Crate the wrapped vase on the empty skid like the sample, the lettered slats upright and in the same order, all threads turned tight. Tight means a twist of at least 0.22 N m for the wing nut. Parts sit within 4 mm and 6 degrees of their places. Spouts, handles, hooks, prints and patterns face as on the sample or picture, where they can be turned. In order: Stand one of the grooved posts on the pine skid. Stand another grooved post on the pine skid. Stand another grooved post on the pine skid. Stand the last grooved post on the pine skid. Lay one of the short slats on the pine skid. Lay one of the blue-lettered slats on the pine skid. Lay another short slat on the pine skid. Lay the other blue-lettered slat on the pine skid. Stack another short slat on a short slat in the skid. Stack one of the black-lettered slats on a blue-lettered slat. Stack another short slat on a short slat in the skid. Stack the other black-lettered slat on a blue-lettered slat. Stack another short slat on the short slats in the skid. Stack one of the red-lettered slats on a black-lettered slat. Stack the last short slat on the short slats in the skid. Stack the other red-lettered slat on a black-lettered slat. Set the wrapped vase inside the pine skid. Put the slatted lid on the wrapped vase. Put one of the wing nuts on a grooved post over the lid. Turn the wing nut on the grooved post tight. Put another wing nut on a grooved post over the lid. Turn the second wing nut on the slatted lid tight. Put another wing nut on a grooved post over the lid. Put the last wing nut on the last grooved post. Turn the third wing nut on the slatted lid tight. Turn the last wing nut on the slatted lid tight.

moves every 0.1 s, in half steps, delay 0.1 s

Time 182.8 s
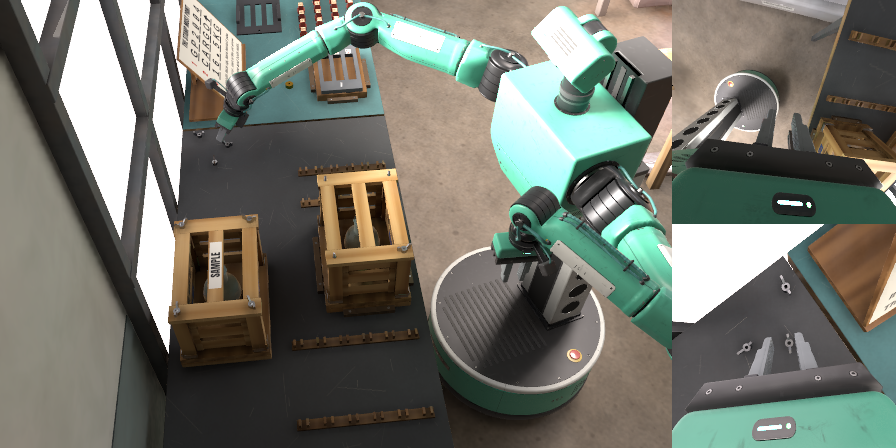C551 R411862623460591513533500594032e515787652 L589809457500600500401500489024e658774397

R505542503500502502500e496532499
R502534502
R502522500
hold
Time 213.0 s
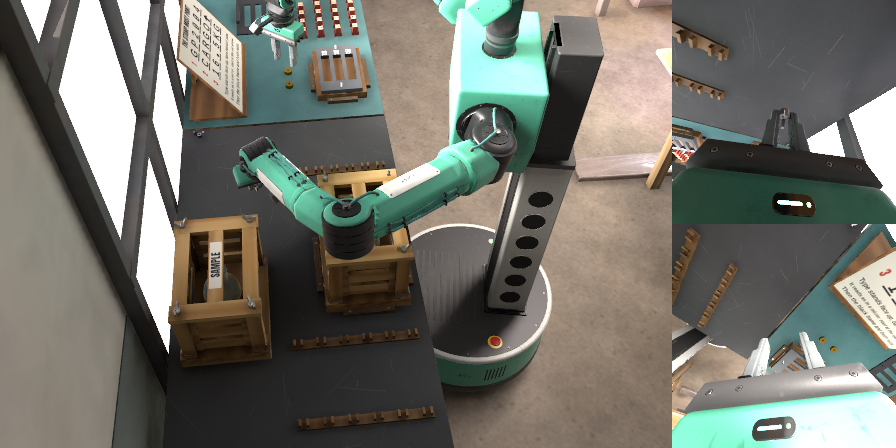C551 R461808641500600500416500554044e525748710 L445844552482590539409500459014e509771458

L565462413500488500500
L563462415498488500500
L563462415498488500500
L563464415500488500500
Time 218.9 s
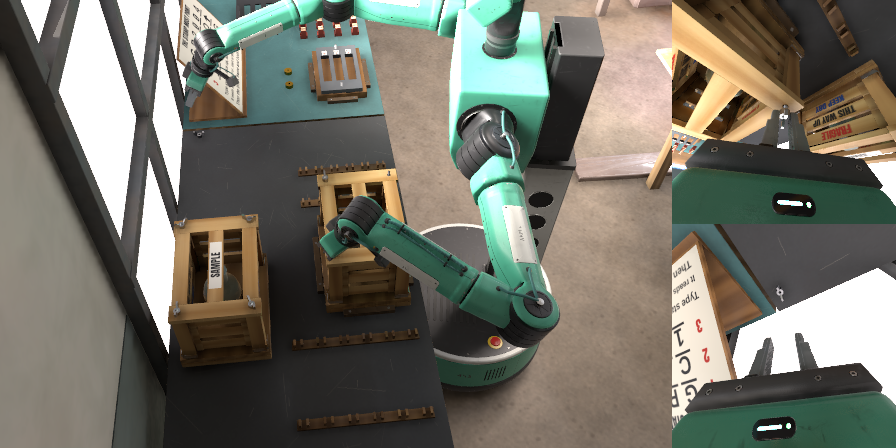C551 R390842634459591508483500402032e497780668 L494821485473591532425501434014e589793425

R504580503
R504560501
R504536501
R504516501
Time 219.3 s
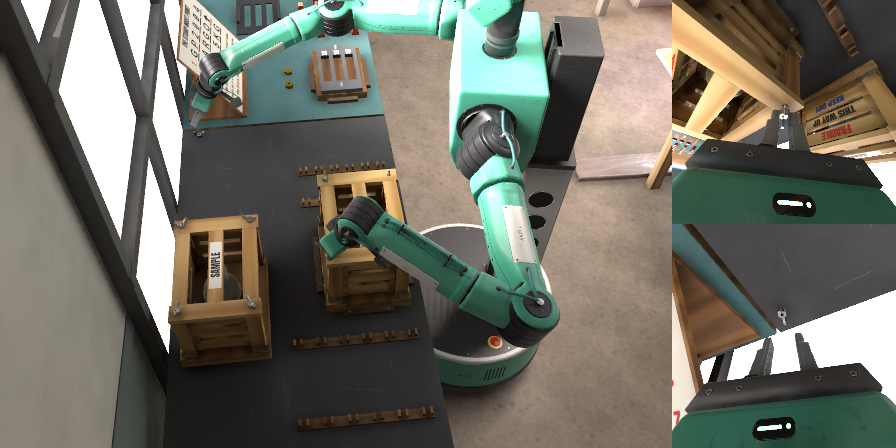C551 R390857635458591507482500402032e497787666 L494821485473591532425501434014e589793425

hold
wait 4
R504496503
hold
hold
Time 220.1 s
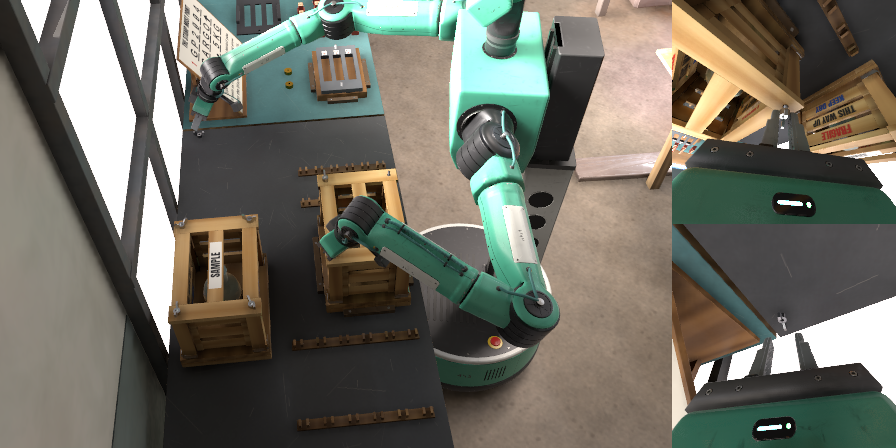C551 R390859634458591507482500402032e497789666 L494821485473591532425501434014e589793425

hold
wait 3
R500512502
R498528502
R498540502
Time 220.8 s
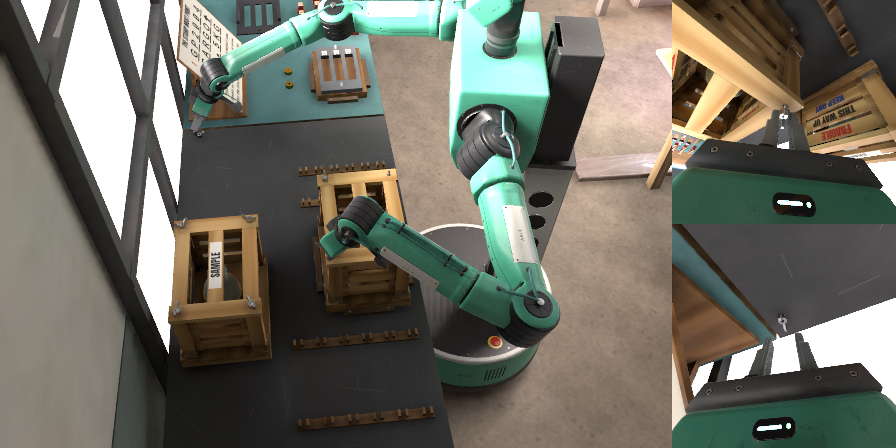C551 R390861635458591507482500402032e497789665 L494821485473591532425501434014e589792425

R500542502
R502534500
R504522501
R504508503
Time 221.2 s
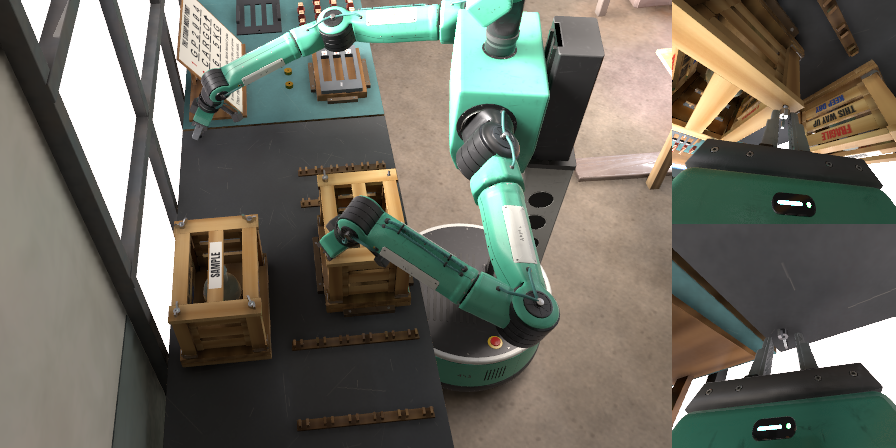C551 R389870635458591507482500402032e497796661 L494821485473591532425501434014e589792425

R504502501
hold
R504498501
R504498503500500500468
hold
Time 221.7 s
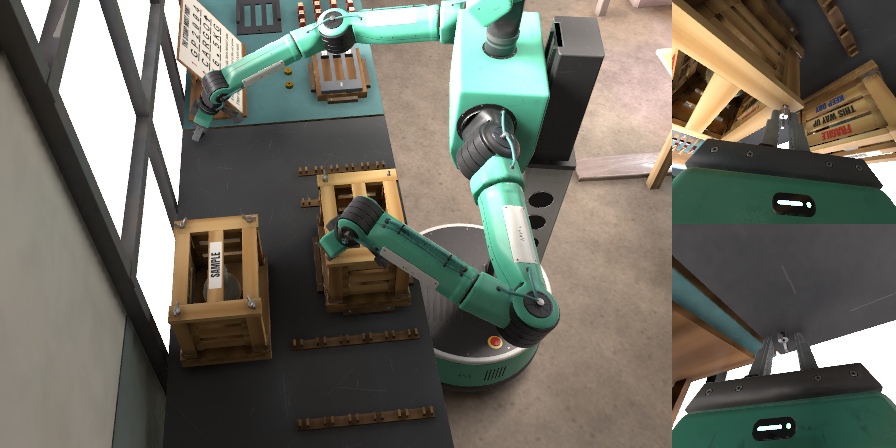C551 R389871634458591507482500402032e497797661 L494821485473591532425501434014e589793425

hold
hold
hold
hold
R509478498
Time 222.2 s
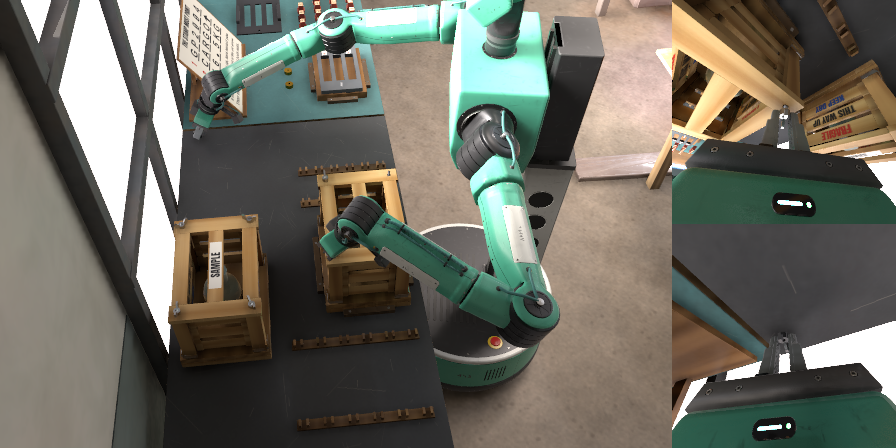C551 R389871635459591507482500402014e497797660 L494821485473591532425501434014e589793425

R516460493500498502500
R541452478500494502500
R570454459500490500500e508438561
R586456448500486498500
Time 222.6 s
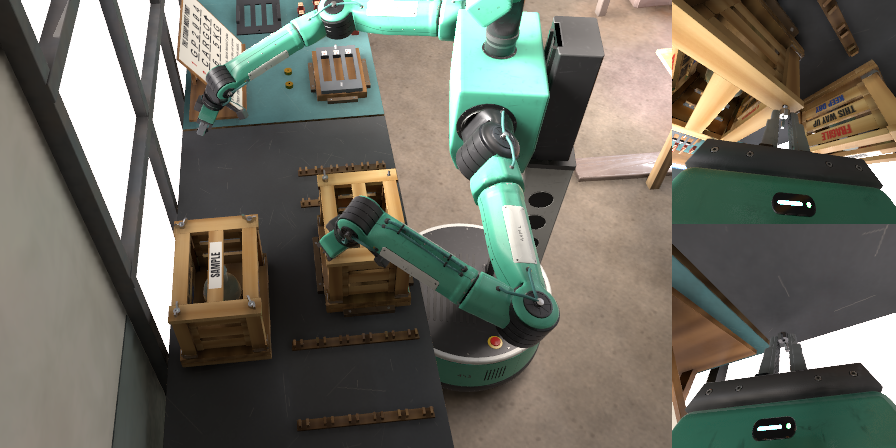C551 R397862629457590506487500401014e498786672 L494821485473591532425501434014e589793425

R591462445498484498500
R591464445498482498500
R591464443498482498500
R591464443500482500500
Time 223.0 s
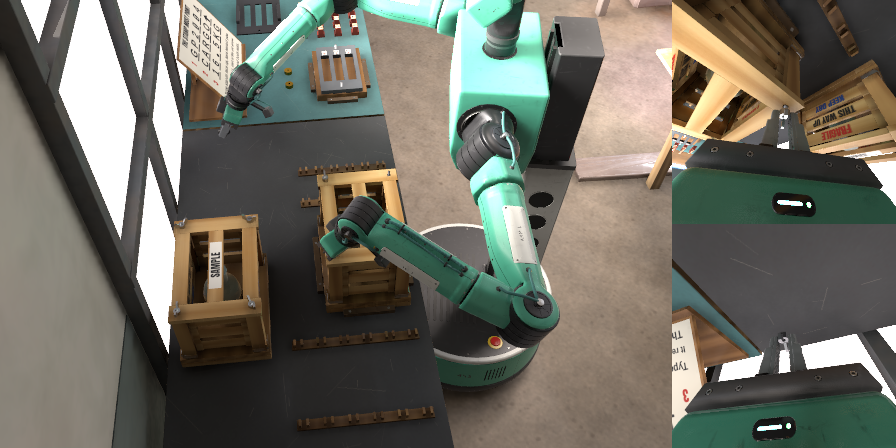C551 R414855618457590501498500400014e501777680 L494821485473591532425501434014e589793425

R591466443500480500500
R591466443498478498500
R589464443498478498500
R591464443500478500500
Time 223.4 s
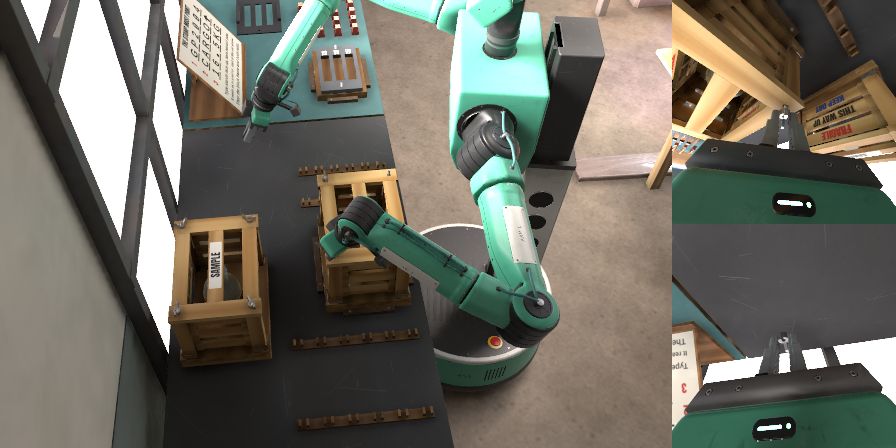C551 R434848606457590494513500401014e503769685 L494821485473591532425501434014e589793425

R592464441500478500500e503466495
R591464443500478498500e502468490 Le496502501
R589464443500476498500e501472486
R591468443498476498500e501476486
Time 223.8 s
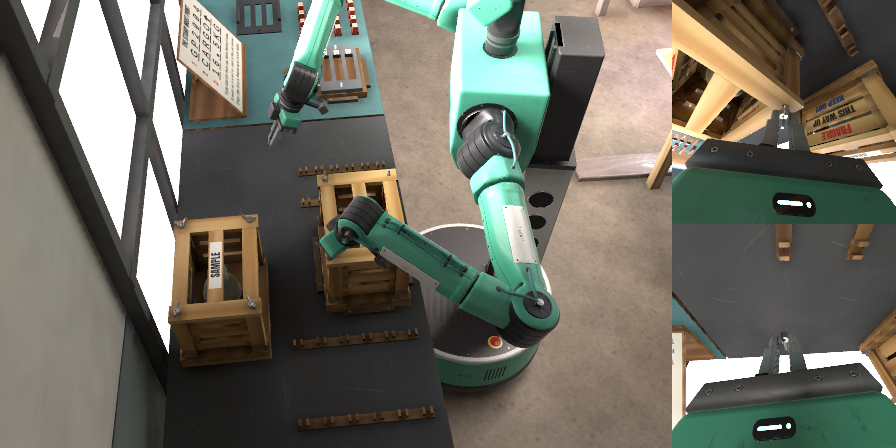C551 R454840593459590488530501405014e504762684 L494821485473591532425501434014e589793425

R591464443498478500500
R591464445500478500500
R591464443500476500500
R591466443500478498500
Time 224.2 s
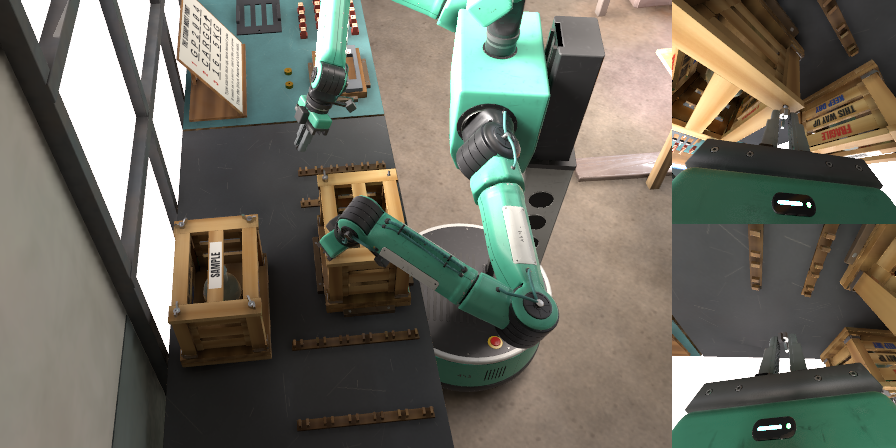C551 R476832579462590480548501412014e504755679 L494821485473591532425501434014e589793425

R591464445498478500500
R591464445498480500500e498470459
R591466445500480500500
R591464443500480500500
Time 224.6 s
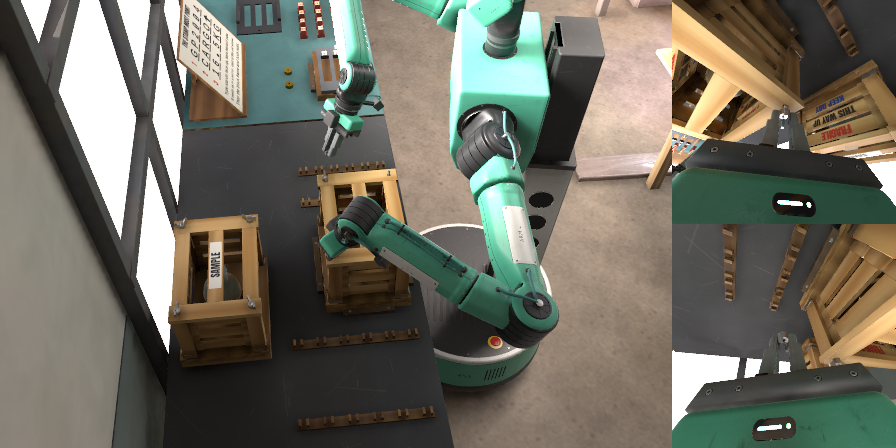C551 R494825568466590475560500420014e504750672 L494821485473591532425501434014e589793425

R591466445500482498500
R591466445500482498500
R591466447498484500500
R584466450498486500500e509470437
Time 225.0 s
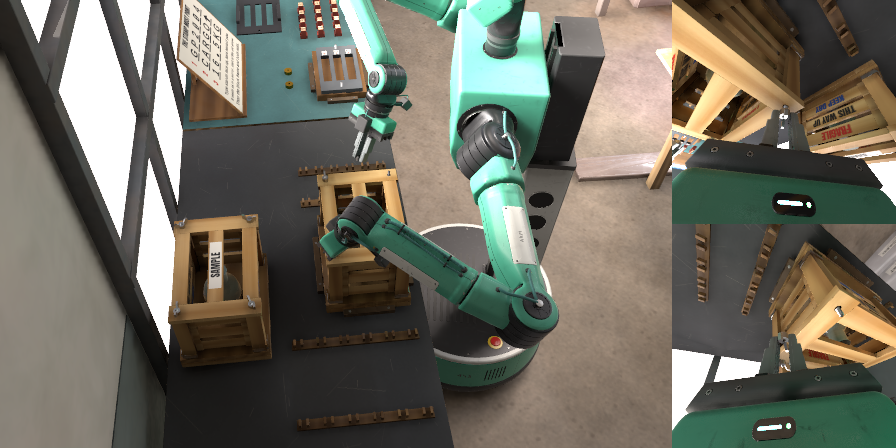C551 R513818555470591471570500429014e504744659 L494821485473591532425501434014e589793425

R577470455500488500500e509474438
R558478467500490500500e508484453
R539486479e504492470
R518492491
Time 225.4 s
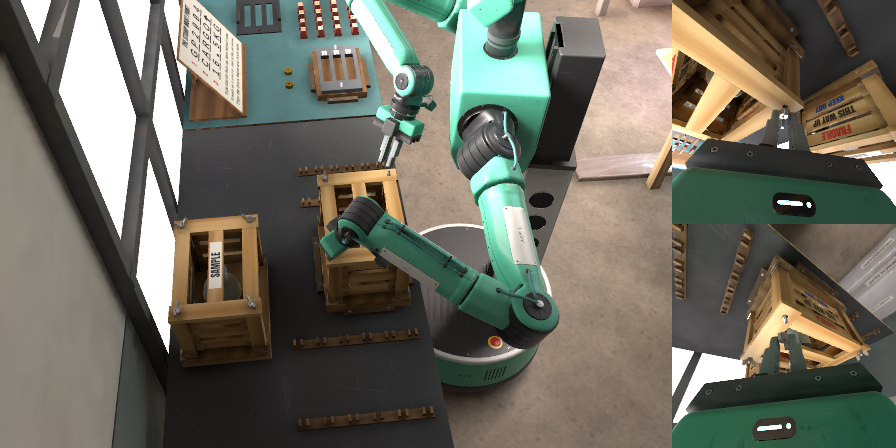C551 R528813546472591468576500435014e506738646 L494821484473591532425501434014e589793425

R506496499
hold
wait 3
R502500502
hold
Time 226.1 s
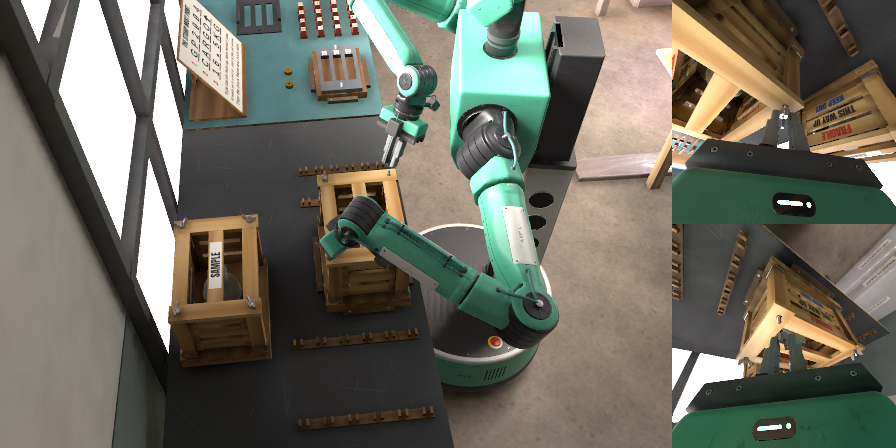C551 R529812546473591468576500435014e506738644 L494821485473591532425501434014e589793425

hold
R502498502
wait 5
R501512504500498502500
R499526506
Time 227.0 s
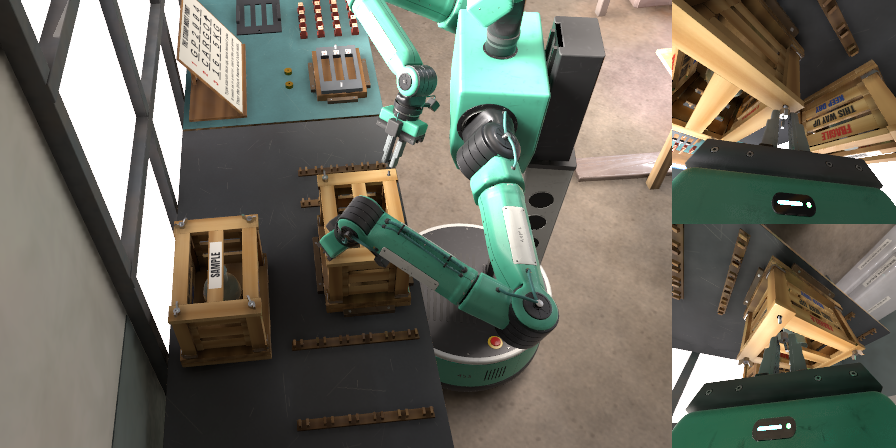C551 R529814546472591468576500435014e506738645 L494821485473591532425501434014e589793425

R499528504
R500522502
R502516502
R504512503
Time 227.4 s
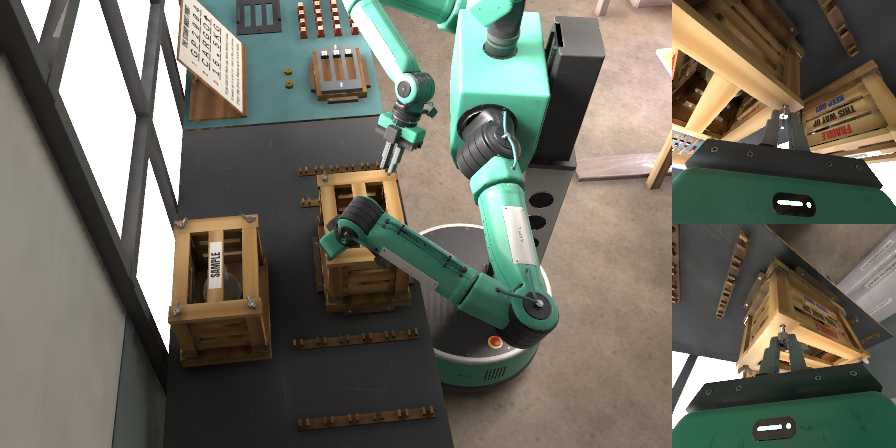C551 R528818546472590468576500436014e505741644 L494821485473591532425501434014e589793425

hold
R502502500
hold
hold
R502504502 L502504502
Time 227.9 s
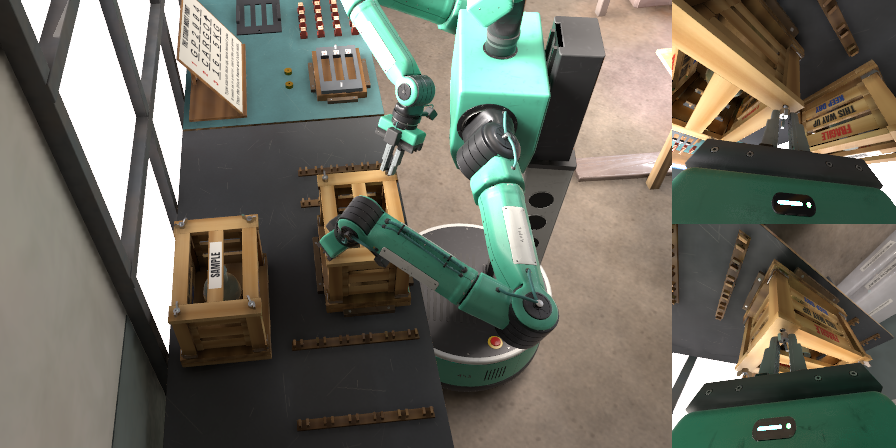C551 R528820546472591468577500436014e504742643 L494821485473591532425501434014e589793425

R502510502 L502508502
L502506502
R502502502500500500531 L504500503500502500530
hold
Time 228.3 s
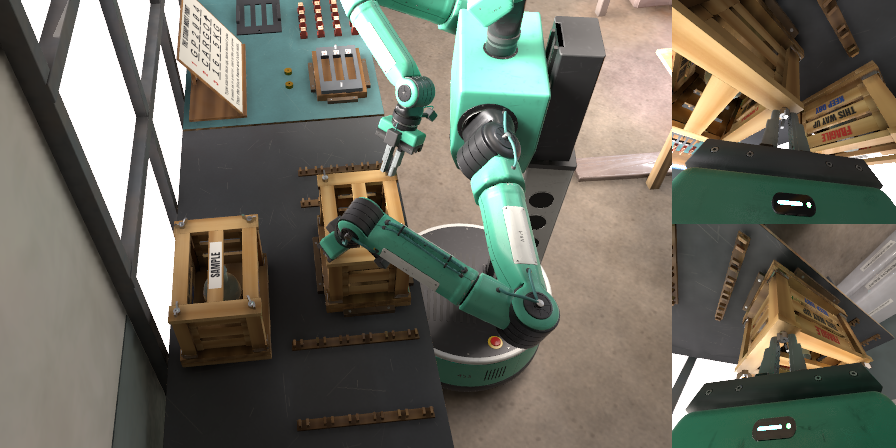C551 R528821546472590468576500436013e504742643 L494822484473591532425501434014e589793425

L502500502
hold
R502498500500504500500 L504498503500496500500
R504498503505520495500 L504498501497480495500
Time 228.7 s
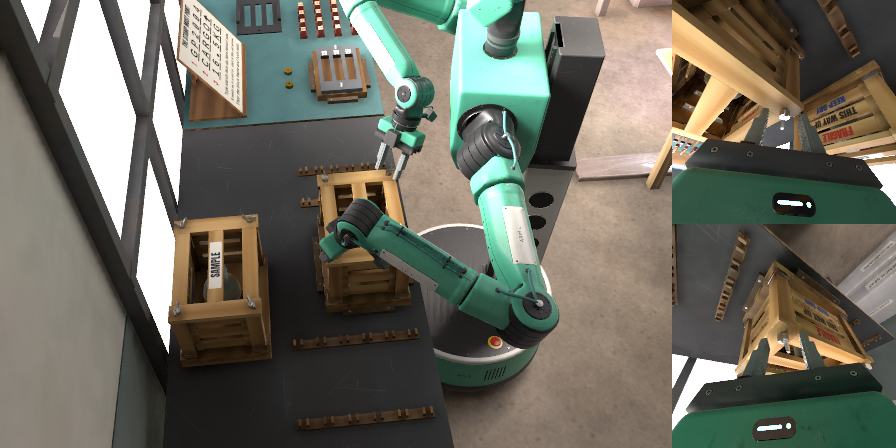C551 R528822546472591468576500435044e504743643 L494823485473591532425501434044e589793425

R504498503511540488500 L502498500492460490500
R504500503515564479500 L502498500487436483500
R504502503516582471500e508498453 L504500501486418477500
R503502505513588466500 L504500501489410473500
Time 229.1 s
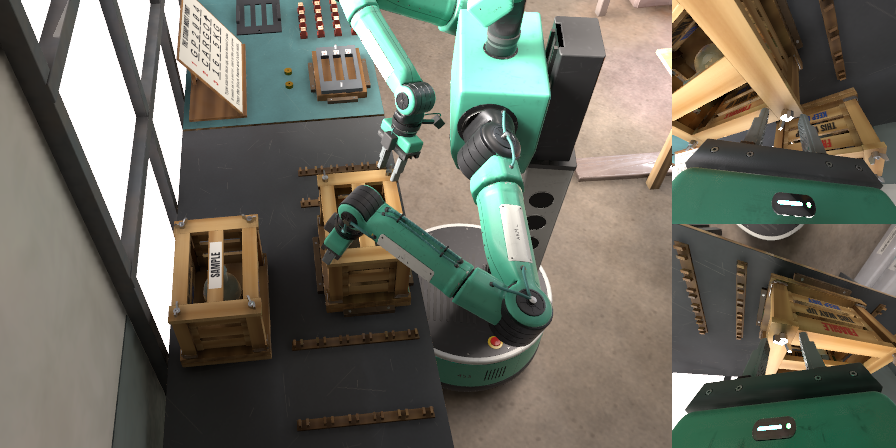C551 R529822546477597490539499408044e505741634 L495823484475596512461501408044e582788424

R505500505509586465500 L504500499494408472500
R505500505502572470500 L502498498500408471500
R503500505499552477500 L504498501504412472500
R504500503499526487500 L506498501504428478500
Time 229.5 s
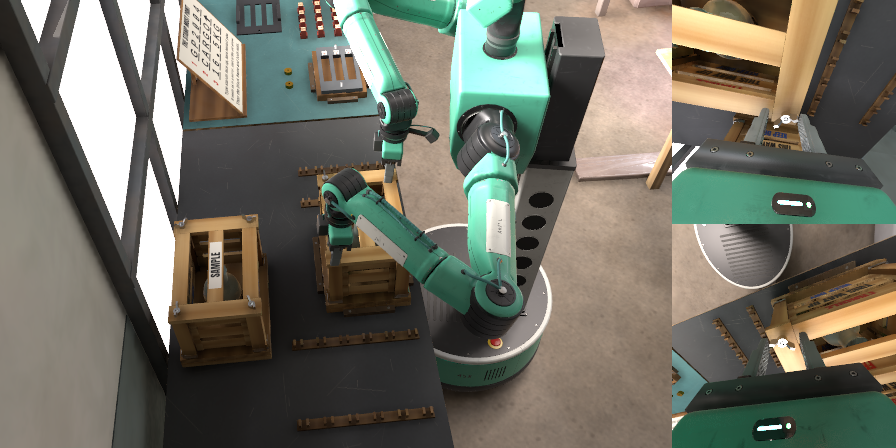C551 R529822547496600500489500401044e504744633 L495823484491600499521501402044e571783425

L504498501505448485500
R504498501500500502500 L504498499504472493500
hold
hold
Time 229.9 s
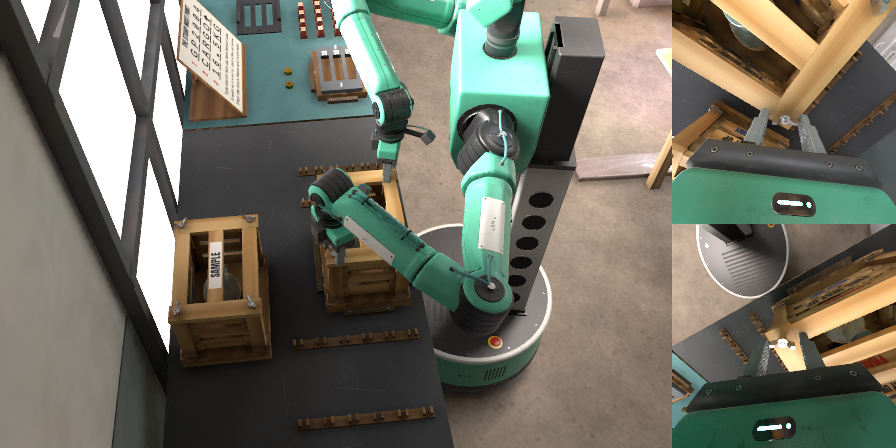C551 R529822547499600500482500402044e504746634 L495823483501600500552499414044e566781426

hold
L502498502500500500500
L502498502
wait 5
R493500507 L513498505
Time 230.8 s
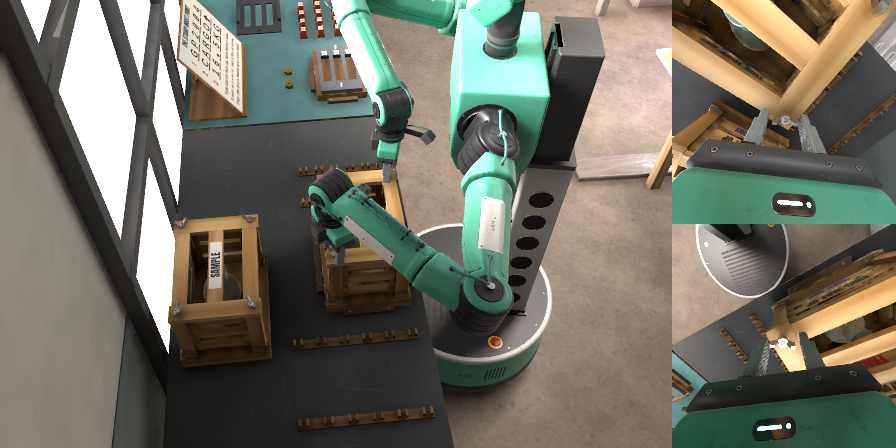C551 R529822547499600500482500402044e504746634 L495824484501600500552499414044e566781426

R483500511 L527498508
R479498520 L534498505
R480498527 L535498499
R494498531 L530498486
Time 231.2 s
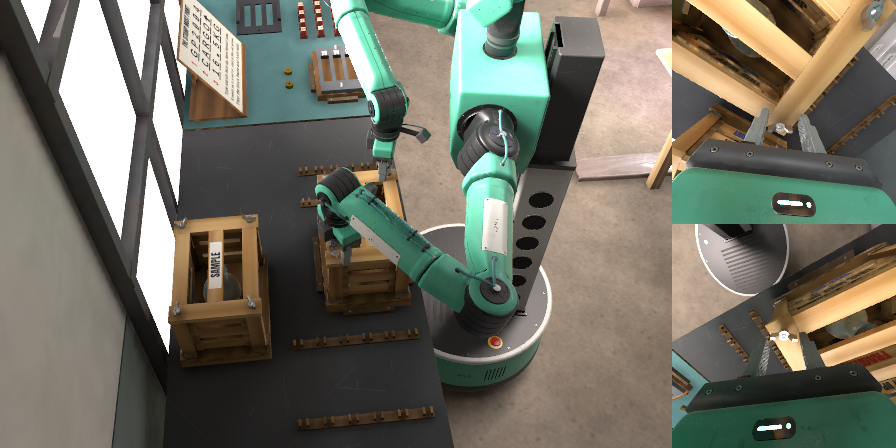C551 R526822549499600500482500402044e503746637 L499824484501600500552499414044e569782425

R507498534 L520498473
R515498536e501492525 L515498466e531520496
R520500533e502490521 L509498467
R529500520e503492507 L494496472
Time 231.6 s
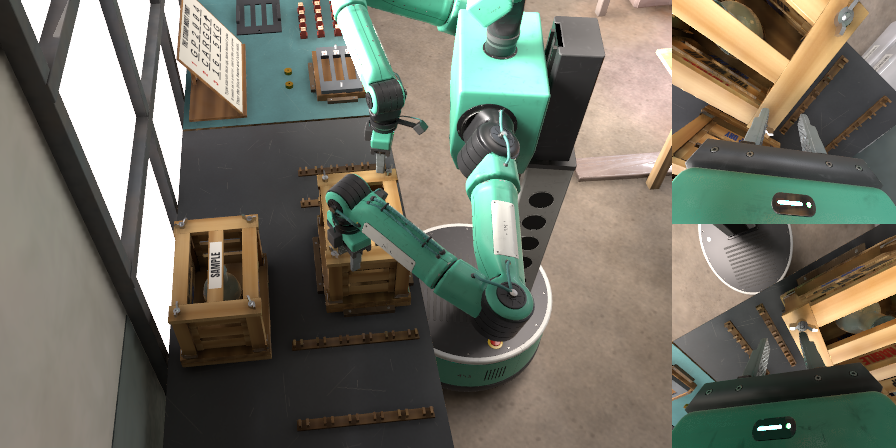C551 R526822557499600500482499402044e503745645 L504824478501600500552500414044e578787424

R535498507 L481498476
R538498496 L471498480
R539498490 L467498483
R531498480 L467498499
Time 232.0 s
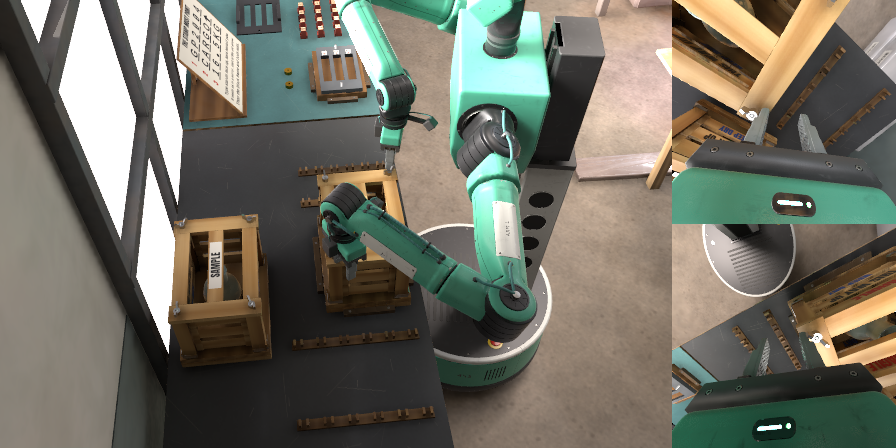C551 R533823558499600500482499402044e504743642 L499824473502600500551500414044e576786425

R516498473 L472498517
R501500467 L479496530
R490500469 L488496536
R478498479 L505498534
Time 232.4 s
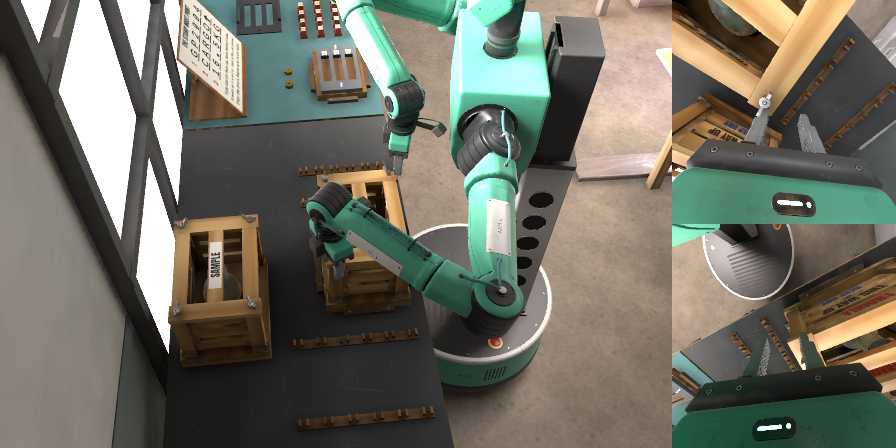C551 R535823552499600500482500402044e504744635 L494824476502600500551499414043e568782425

R469498494 L523498529
R464498505 L533498527
R463498513 L538498522
R473498523 L538498506
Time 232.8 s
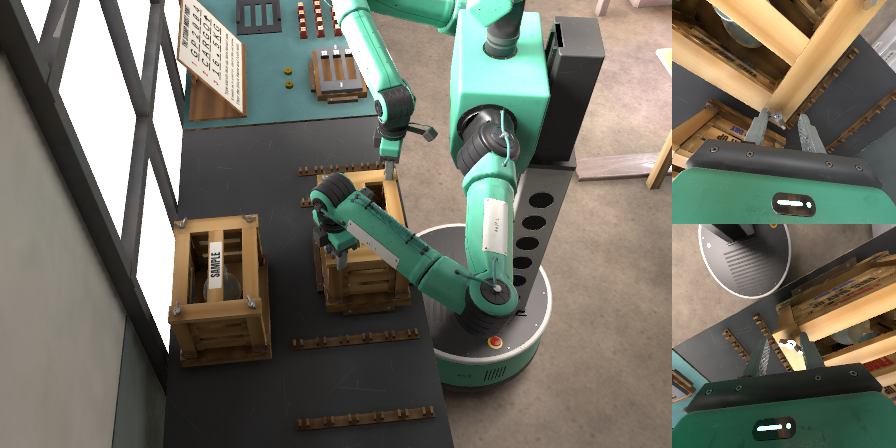C551 R529822550499600500483500402044e503746637 L497824481501600500552499414044e569782425

R488498530 L533498488
R501498537e500494531 L527498477
R513498535e503490525 L518496471
R525498526 L502496470
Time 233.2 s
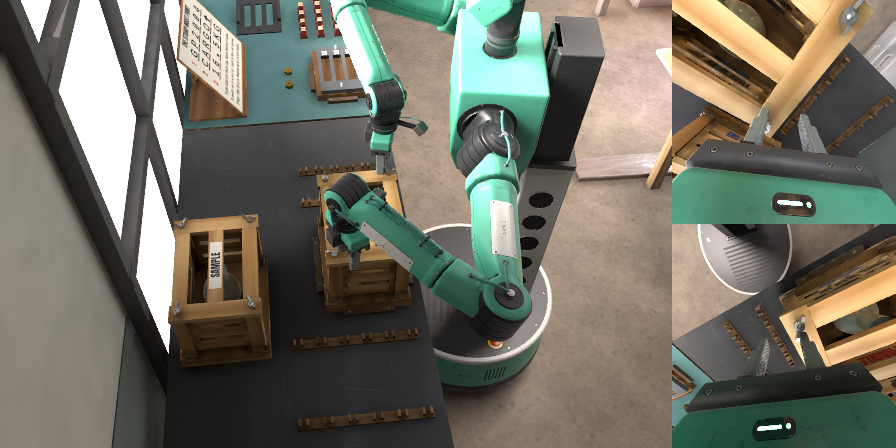C551 R526822556499600500482499402045e503745645 L504824479501600500551500414044e577786424

R534498513 L486498470
R538498502 L473498474
R540500494 L467498481
R534500483 L468498495
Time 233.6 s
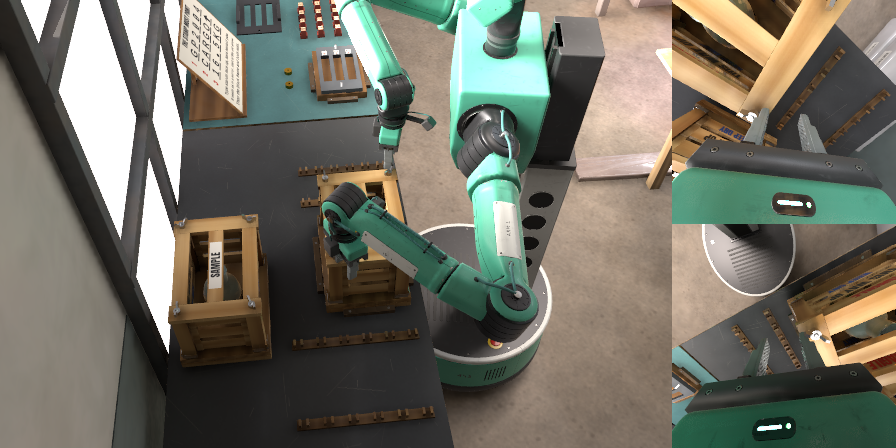C551 R531822559499600500482499402045e503744644 L501824473501600500551500414044e577786424

R522498474 L471498512
R509498467 L474498525
R495498466 L483498533
R481498476 L501498535
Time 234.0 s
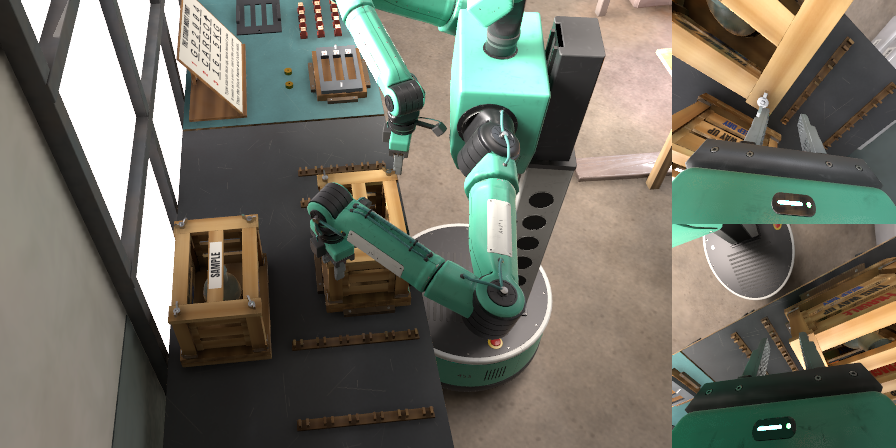C551 R536822552499600500482500402044e504744635 L494824475502600500551499414043e569782425

R469498490 L518498532
R465500501 L531496529
R463498509 L536496524
R469498520 L538498512
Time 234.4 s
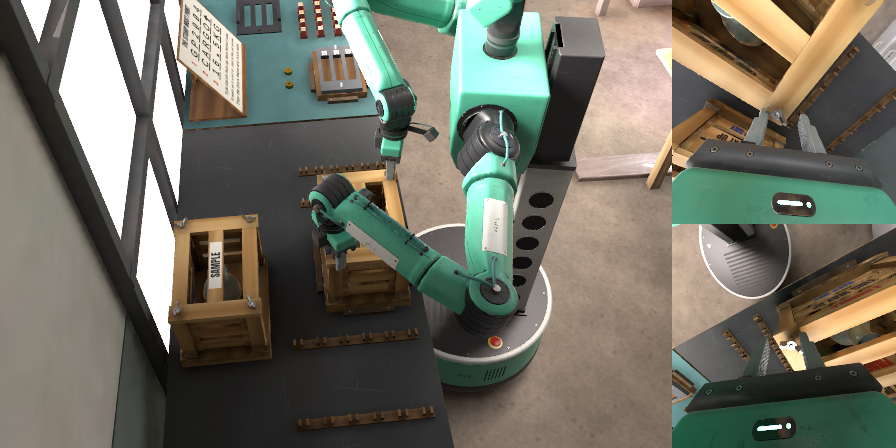C551 R529823550499600500482500402044e503746637 L497824481501600500552499414044e570783425

R480498529500500500500 L535498497
R495498536e500494531 L530498482
R509498537 L522498472
R523498529 L507496467e522514501
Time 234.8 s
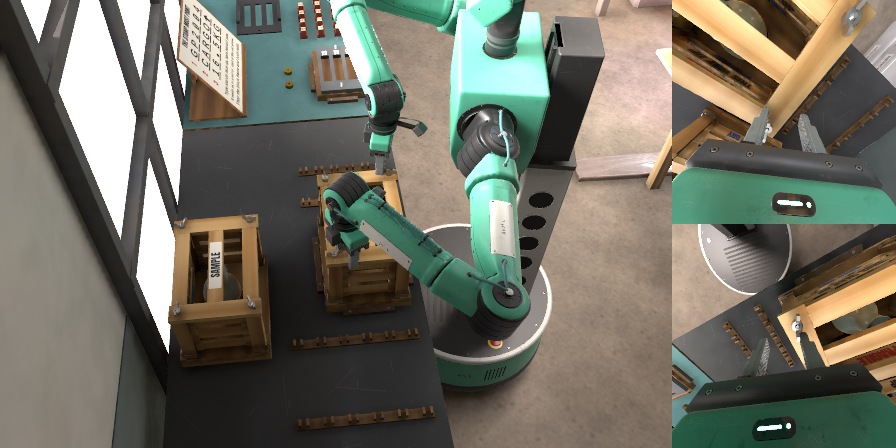C551 R525822555499600500483499402045e503746643 L503824480501600500552500414044e575785424

R533500517 L490496469e506510499
R538500506 L477498475
R540498496 L470498479
R538498485 L468498489
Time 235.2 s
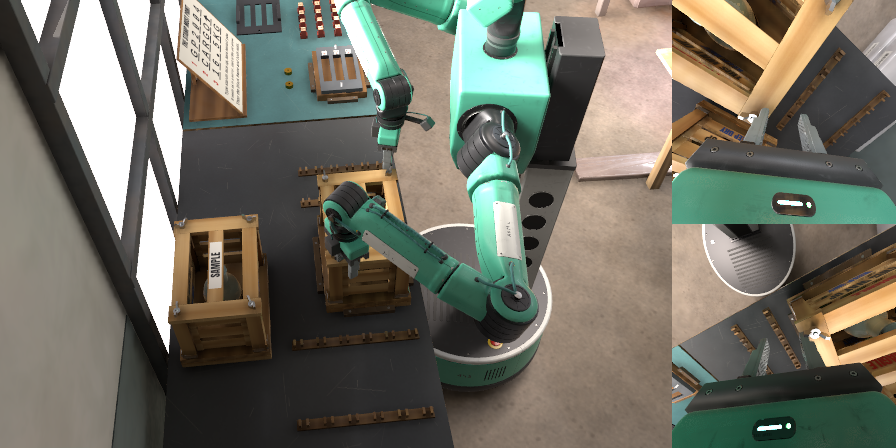C551 R531823559499600500482500402045e503744644 L502824474501600501551500414044e577786424

R529498477 L469498504
R512498470 L474498519
R499500467 L481498531
R485500472 L495498536
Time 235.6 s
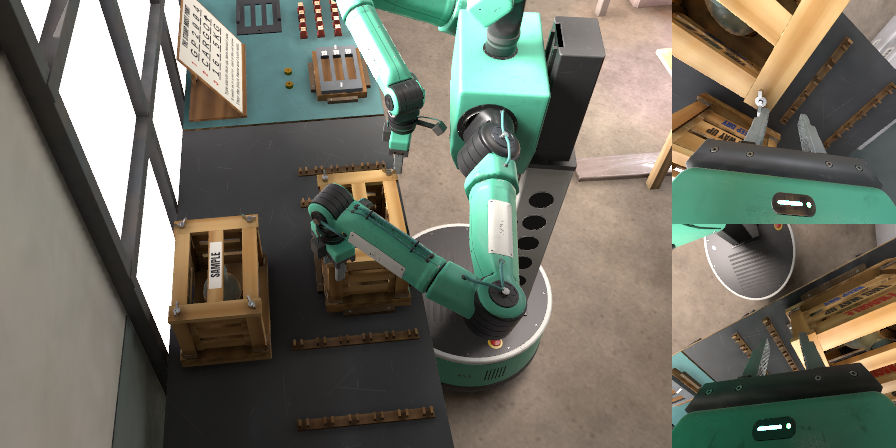C551 R536822553499600500482500402044e504744636 L494824475502600500551499414043e570783425

R473498482 L511498535
R466498497 L524498532
R464498507 L534496525
R466498517 L540496516
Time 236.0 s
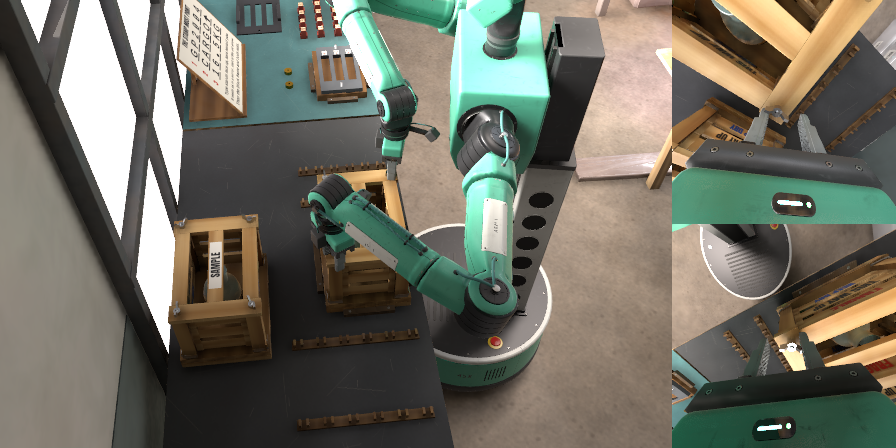C551 R530823550500600500483500402044e503746637 L497824481501600500552499414044e569783425

R474498525 L538498504
R490498531 L533498488
R505498536 L526498475
R520498533e502490521 L511498468
